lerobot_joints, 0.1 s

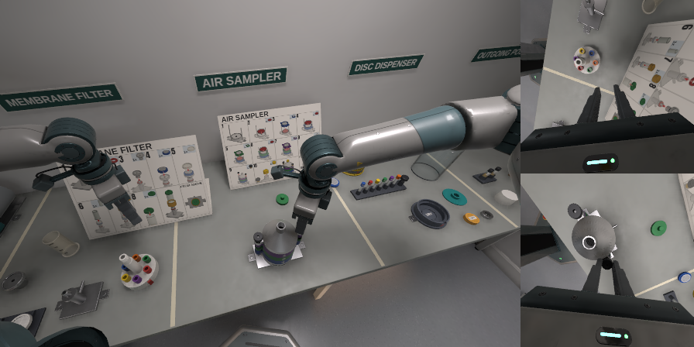R joints 96 27 -107 127 -95 75 -151, 442 -77 149, -1 0 -100, 95 -31 0, 25. L joints 113 77 -121 134 87 -80 -164, 405 398 177, -1 0 -100, 64 77 0, 31. Torso joints 752. Base. Camera 135 10 677, 68 7 -73, 11 -99 0
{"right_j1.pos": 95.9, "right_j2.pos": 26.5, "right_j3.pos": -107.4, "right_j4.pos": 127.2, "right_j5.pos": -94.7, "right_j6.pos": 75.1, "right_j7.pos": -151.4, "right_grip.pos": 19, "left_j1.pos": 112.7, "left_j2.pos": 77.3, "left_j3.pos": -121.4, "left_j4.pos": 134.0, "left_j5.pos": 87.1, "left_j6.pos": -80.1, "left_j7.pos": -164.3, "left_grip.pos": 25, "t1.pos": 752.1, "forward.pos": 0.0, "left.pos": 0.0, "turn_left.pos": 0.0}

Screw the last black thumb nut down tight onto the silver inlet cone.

{"right_j1.pos": 94.8, "right_j2.pos": 26.9, "right_j3.pos": -105.9, "right_j4.pos": 127.4, "right_j5.pos": -95.0, "right_j6.pos": 76.4, "right_j7.pos": -113.8, "right_grip.pos": 9, "left_j1.pos": 112.8, "left_j2.pos": 77.4, "left_j3.pos": -121.3, "left_j4.pos": 134.1, "left_j5.pos": 87.2, "left_j6.pos": -80.3, "left_j7.pos": -164.3, "left_grip.pos": 25, "t1.pos": 751.1, "forward.pos": 0.0, "left.pos": -0.1, "turn_left.pos": 0.0}
